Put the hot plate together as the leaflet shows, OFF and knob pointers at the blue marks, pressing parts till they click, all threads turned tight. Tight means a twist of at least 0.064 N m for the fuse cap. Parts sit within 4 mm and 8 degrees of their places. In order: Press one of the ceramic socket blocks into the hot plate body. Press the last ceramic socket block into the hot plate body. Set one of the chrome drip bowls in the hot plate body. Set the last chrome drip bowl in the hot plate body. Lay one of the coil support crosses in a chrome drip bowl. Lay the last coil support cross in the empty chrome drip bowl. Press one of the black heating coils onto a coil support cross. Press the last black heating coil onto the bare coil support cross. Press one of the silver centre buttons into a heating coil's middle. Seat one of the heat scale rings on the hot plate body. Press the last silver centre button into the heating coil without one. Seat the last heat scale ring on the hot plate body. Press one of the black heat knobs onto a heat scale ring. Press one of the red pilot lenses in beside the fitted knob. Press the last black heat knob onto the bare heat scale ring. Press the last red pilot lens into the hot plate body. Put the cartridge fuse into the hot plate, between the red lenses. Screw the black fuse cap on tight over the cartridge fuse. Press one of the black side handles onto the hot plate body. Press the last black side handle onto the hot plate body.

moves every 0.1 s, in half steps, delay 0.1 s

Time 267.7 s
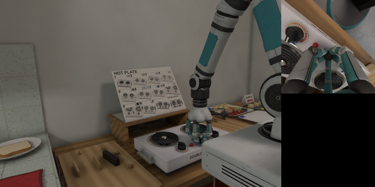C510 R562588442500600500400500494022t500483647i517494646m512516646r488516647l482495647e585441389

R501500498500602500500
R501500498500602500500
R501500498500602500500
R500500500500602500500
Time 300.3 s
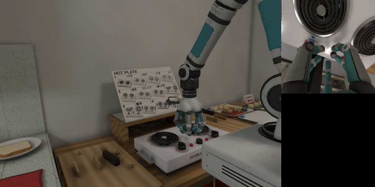C510 R542576442501600500600499502046t500469647i529491646m518525646r482525646l471491647e581440384

R391506501499498502500t500489500i511496500m507509500r493509500l489496500
R391512501t500489500i511496500m507509500r493510500l488496500
R391514501501498503500i508497500m505507500
R391514501501498503500
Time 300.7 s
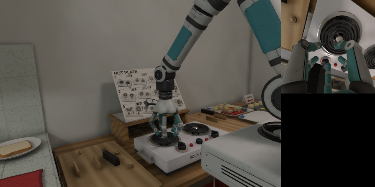C510 R520578442501600500600499503070t500457647i540487647m525534646r475534647l460487647e568445390

R393514500
R393514500501498503500i501500500
R392514502
R392514502
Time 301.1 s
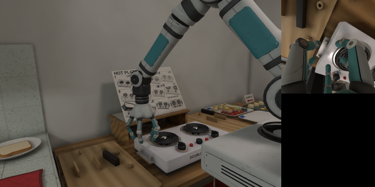C510 R492582443500600500600500504076t500454647i543486647m527537646r473537647l456486647e554454395

R393514500499498502500
R403516499
R419518499
R444520500
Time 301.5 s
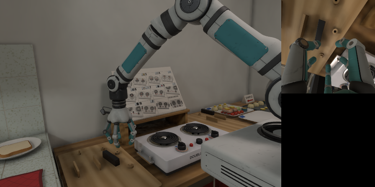C510 R472586443501600500600499505076t500454647i543486647m527537646r473537647l456486647e541465397

R469522501
R488520500
R500516500
R503508499502500501500
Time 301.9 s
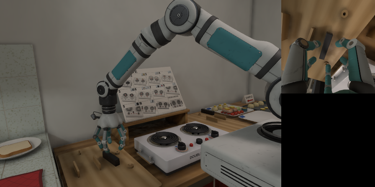C510 R466591443500600500600500505076t500454647i543486647m527537646r473537647l456486647e537470399

hold
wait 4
R503496499
hold
hold
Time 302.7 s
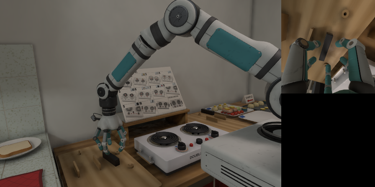C510 R466591443500600500600500505076t500454647i543486647m527537646r473537647l456486647e537470399

hold
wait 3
R504516500
R504536500t500502500i498500500m499499500r501499500l502501500
R504538500t500503499i496501499m498497499r502497499l504501499
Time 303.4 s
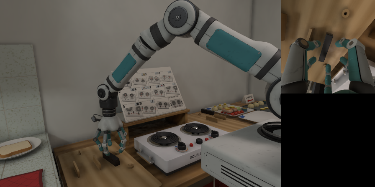C510 R466597443500600500600500505074t500455647i543486647m527537646r474537647l457486647e536472400

R503526499t500507499i490503498m494492498r506491498l510503498
R504512498t500501500i499501500m499499500r500499500l501500500
Rt500498501i502499501
R503498499l496499501
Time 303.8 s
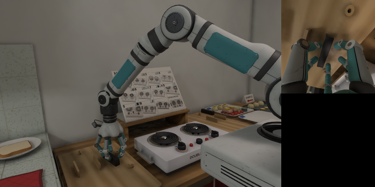C510 R466600443500600500600500505068t500458646i539487646m525534646r475534646l461487646e535473400

Rt500501501i499500501m500500501r501499501l501501501
Rt500505500i495502500m498497500r503497500l504502500
Rt500506500r503496500
Rt500506500i495502500m497496500r503496500l505501500
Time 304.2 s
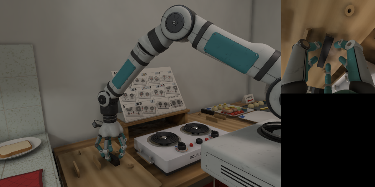C510 R466600443500600500600500505064t500461647i537488647m524533646r477532647l462488647e535474400

Rt500506500i495502500m497496500r503496500l505501500
Rt500506500i495502500r503496500l505501500
Rt500506500i495502500m497496500r503496500l505502500
Rt500506500i495502500m497496500r503496500l505502500
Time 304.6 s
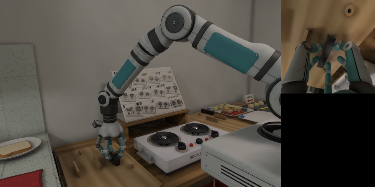C510 R466600443500600500600500505051t500468647i531490647m520528646r480527647l468490647e535474400

Rt500501499i495501500r503496500l505502500
Ri494501500m497496500r503496500l505502500
Ri493501499m497496500r503495500l501500500
Ri493501499r503495500
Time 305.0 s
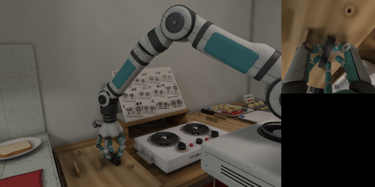C510 R466599443500600500600500505045t500468647i527492647m517524646r484525647l470490647e535474400

Ri493501499m497496500r503494499
Ri494501499m497496500r503494499l500501499
Ri494501499m497496500r503494499
Rt500501500i493501499m497496500r503494499
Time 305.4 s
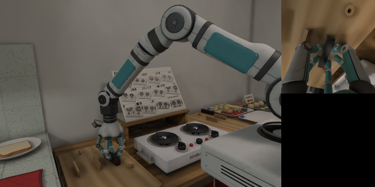C510 R466600443500600500600500505039t500467647i524494647m514520647r486521647l470489647e535474400

Rm497496500r503494500
Ri493501499m497496500r503494499
Ri493501499m497496500r503494499
Ri493501499m497496500r503493499
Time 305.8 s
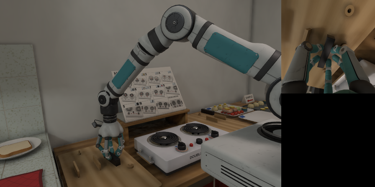C510 R466600443500600500600500505032t500467647i520496648m511515647r489517648l469489647e535474400

Rt500501500i492500499m497496500r503493499
Ri492500499m497496500r503493499
Ri491500499m497495500r504492499l501502500
Ri491501498m497495499r504492498
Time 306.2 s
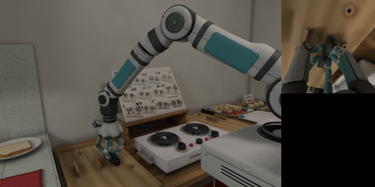C510 R466599443500600500600500505027t500466647i517497649m508511647r492515649l469488647e535473400

Ri490501498m496495499r504491498
Rt500501499i489501499m496495499r505490499
Ri488501500m496495501r505490500
Rt500503499m496494501r505490499l503503499
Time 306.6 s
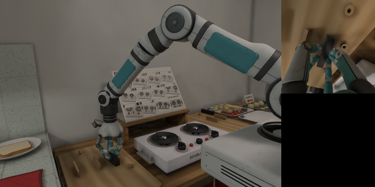C510 R466599443500600500600500505022t500465647i513498652m506508649r494511652l468487648e535473400

Rt500509498i485502490m495493494r506488491l510506496
Rt500513495i478505483m490487487r511482484l516508493
Rt500516493i474506479m488484483r514479480l520510490
Rt500515494i476505482m490486487r513480483l519510491
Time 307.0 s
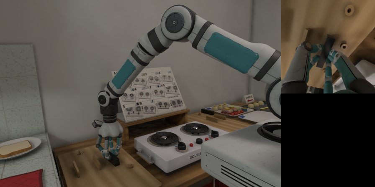C510 R466600443500600500600500505017t500468646i512499649m503505645r494510649l470487646e535474400

Ri477504485l518511492
Rm491487489r512481485
hold
R503494499500498500500
R503472499r512481486l517512492
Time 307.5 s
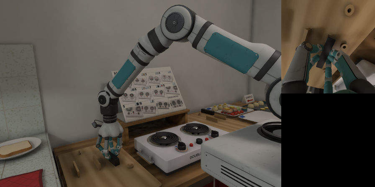C510 R466599443500600500600500506017t500468647i512499649m503505645r494510649l470487646e535473400

R505452499500492500500
R516454493501468498500
R527464490500442496500i477503485r512482486l517513491
R529474489500428496500
